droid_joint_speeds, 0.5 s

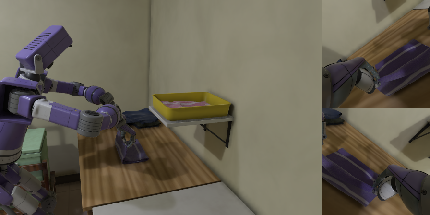R joints 103 36 -92 103 50 -73 73, 536 -87 113, -15 0 -99, 99 1 -15, 0, tips 17 47 121, 23 58 126, 5 56 124, -13 50 122. L joints 93 45 -80 105 48 -75 62, 536 146 111, -16 1 -99, -99 0 16, 0, tips 18 -46 121, 22 -62 126, 4 -57 125, -13 -53 122. Torso joints 425. Base. Camera 270 -1297 731, 34 89 -30, 94 -35 4

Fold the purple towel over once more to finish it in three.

[-0.05, -0.28, 0.05, -0.74, 0.26, 0.18, -0.46, 1.00, 0.000, 0.000, 0.000, 0.000, 0.000, 0.000, 0.000, 0.000, 0.000, 0.000, 0.000, 0.000, 0.04, -0.31, -0.03, -0.72, 0.23, 0.16, -0.36, 1.00, 0.001, -0.002, -0.002, 0.000, 0.000, 0.000, 0.000, 0.000, 0.000, 0.000, 0.002, 0.000, 0.001, 0.000, 0.000, 0.000]
